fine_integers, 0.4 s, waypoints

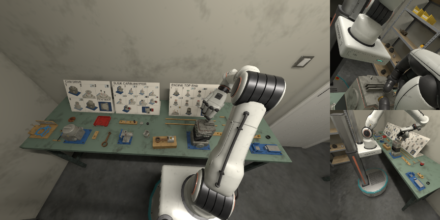R 454 -102 1044, -22 19 -96, -75 60 29, 3, tips 24 49 154, 25 84 156, 9 63 93, -14 59 84, -31 58 76. Base. Head 3 49. Camera 20 159 1634, 65 3 -76, 5 -100 0
45411,-10242,104441,12955,-26988,-4057,257,2357,4932,15393,2539,8357,15641,888,6281,9349,-1402,5866,8414,-3090,5768,7608,0,0,0,530,8625

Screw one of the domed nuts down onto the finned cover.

45020,-10123,104256,21807,-19020,-2995,233,2456,4899,15485,2511,8418,15644,892,6023,10338,-1399,5722,9177,-3071,5619,8219,1,-4,0,530,8625
